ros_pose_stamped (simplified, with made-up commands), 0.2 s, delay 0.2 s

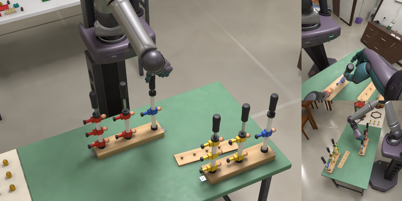R 376 48 322, -32 -19 -93, -50 86 0, 27, tips 15 18 124, 15 75 125, 7 44 73, -10 40 64, -22 39 57. Base. Camera 1647 -479 1464, -68 28 -68, 41 91 -4
pose: {position: {x: 0.3765, y: 0.0477, z: 0.3224}, orientation: {x: 0.256, y: -0.948, z: 0.049, w: 0.184}}
gripper: {position: 0.0267}
thumb: {thumb_x: 0.0148, thumb_y: 0.0179, thumb_z: 0.1240}
index: {index_x: 0.0152, index_y: 0.0755, index_z: 0.1254}
middle: {middle_x: 0.0066, middle_y: 0.0437, middle_z: 0.0731}
ring: {ring_x: -0.0097, ring_y: 0.0403, ring_z: 0.0641}
little: {little_x: -0.0217, little_y: 0.0389, little_z: 0.0570}
base: {forward: 0.0000, left: 0.0000, turn_left: 0.000}

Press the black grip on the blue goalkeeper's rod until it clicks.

pose: {position: {x: 0.3678, y: 0.0333, z: 0.3261}, orientation: {x: 0.256, y: -0.948, z: 0.049, w: 0.184}}
thumb: {thumb_x: 0.0148, thumb_y: 0.0174, thumb_z: 0.1240}
index: {index_x: 0.0152, index_y: 0.0764, index_z: 0.1255}
middle: {middle_x: 0.0066, middle_y: 0.0440, middle_z: 0.0742}
ring: {ring_x: -0.0097, ring_y: 0.0404, ring_z: 0.0652}
little: {little_x: -0.0212, little_y: 0.0389, little_z: 0.0592}
base: {forward: 0.0000, left: -0.0001, turn_left: 0.000}
